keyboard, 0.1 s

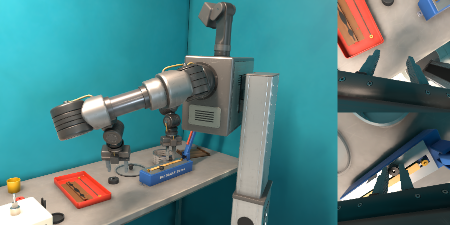R 30 568 1564, 0 100 1, 94 0 34, 23. L -197 487 1176, 0 90 44, 100 -1 1, 59. Base. Camera 656, 1 20 98, 100 -4 0

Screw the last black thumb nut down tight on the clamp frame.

R> e13 x23
